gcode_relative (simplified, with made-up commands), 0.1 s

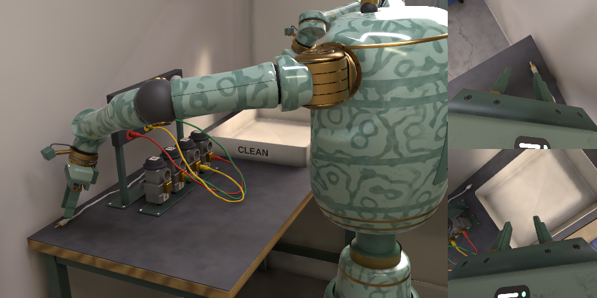R 413 -295 237, 46 -12 -88, -26 -97 0, 45. L 617 437 61, 22 32 -92, 83 -56 1, 46. Camera -385 1171 628, 55 -76 -34, -82 -57 -4

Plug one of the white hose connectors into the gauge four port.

T1 G91 G1 X6.9 Y7.9 Z0.0 A0.0 B0.0 C1.6 S45.5
T2 G91 G1 X-13.5 Y14.5 Z0.0 A0.0 B0.0 C1.6 S45.5
